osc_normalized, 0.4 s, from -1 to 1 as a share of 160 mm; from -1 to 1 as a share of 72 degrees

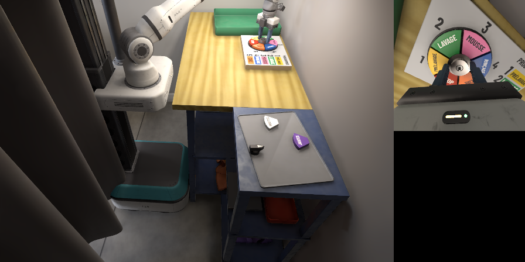R 649 397 923, 0 0 -100, 65 -76 0, 48. Base. Camera 365 -912 1517, -5 70 -72, 100 6 0

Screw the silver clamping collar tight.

[-0.005, 0.001, -0.002, 0.000, -0.006, 0.656, 0.13, 0.000, 0.000, 0.000]
